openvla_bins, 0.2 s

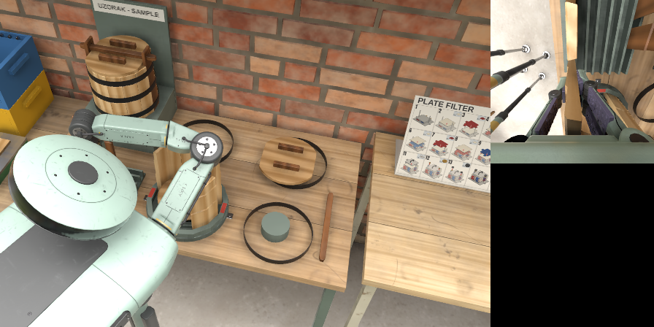R -476 51 1563, -4 66 75, 26 -72 65, 14. Base. Camera 1423, 3 -66 -75

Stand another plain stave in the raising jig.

144 129 124 128 126 125 0 128 128 128
